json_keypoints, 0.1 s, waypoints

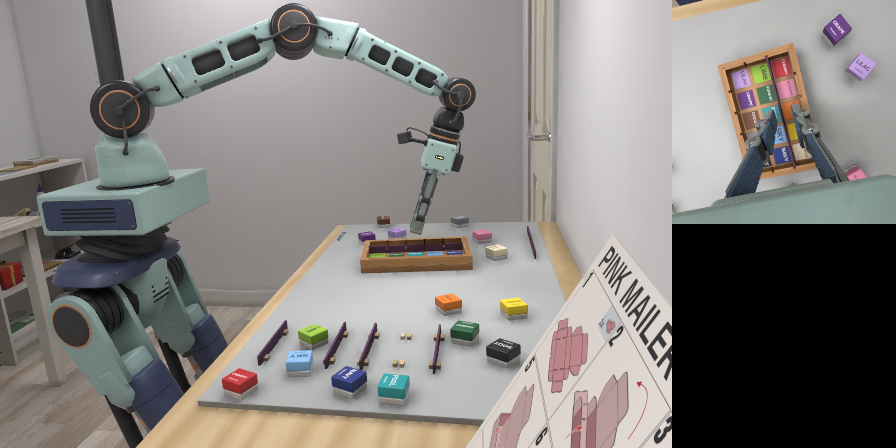R 558 219 88, -32 -5 -95, -13 99 -1, 26. Base. Camera 710 -994 401, -26 93 -24, 97 25 -8
{"arm": {"points": [596.2, 224.7, 201.2, 561.0, 196.0, 87.8, 555.2, 241.5, 87.4]}, "base": [0.0, 0.0, 0.000]}

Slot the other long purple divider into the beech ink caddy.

{"arm": {"points": [595.8, 226.3, 200.5, 560.8, 197.2, 87.1, 555.0, 242.8, 86.6]}, "base": [1.9, 22.2, -0.001]}
